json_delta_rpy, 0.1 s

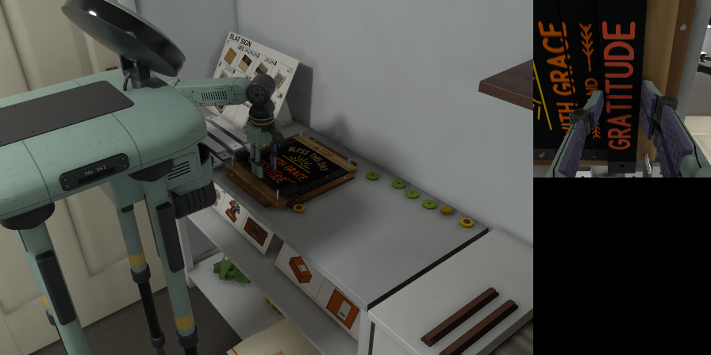R 518 86 52, 0 0 -100, -100 0 0, 44. Base. Camera -187 -972 848, 46 70 -55, 81 -58 -5

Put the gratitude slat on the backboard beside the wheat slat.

{"arm": {"position": {"x": -0.1, "y": 0.2, "z": -2.6}, "grip": 0.32}}
